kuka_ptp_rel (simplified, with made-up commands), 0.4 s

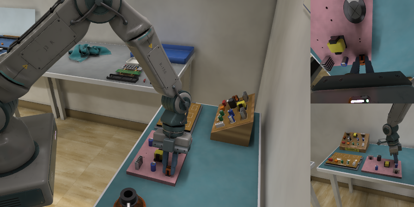R joints 5 45 2 108 -25 39 -35, 510 -75 32, -17 -24 -96, 81 -59 0, 15. Torso joints 488. Camera 307 -649 616, 24 84 -49, 96 -28 -2

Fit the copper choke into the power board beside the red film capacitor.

PTP_REL {A1 0.65, A2 -5.80, A3 1.57, A4 0.57, A5 1.19, A6 4.95, A7 -2.46}
GRIP(0.5)
